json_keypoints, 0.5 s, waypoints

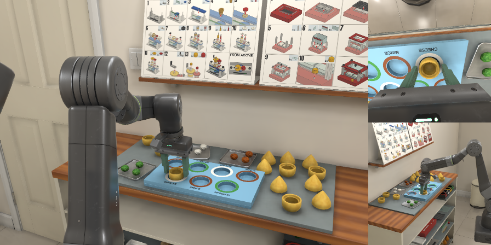R 584 -33 874, 10 -2 -99, 20 98 0, 58. Base. Camera -307 -278 1385, 91 22 -35, 22 -98 -4
{"arm": {"points": [572.0, -29.9, 993.4, 575.9, -70.7, 874.1, 591.6, 5.4, 873.9]}, "base": [0.0, 0.0, 0.000]}

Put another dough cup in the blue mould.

{"arm": {"points": [582.6, -15.0, 1035.7, 593.8, -56.4, 917.1, 609.5, 19.7, 917.4]}}
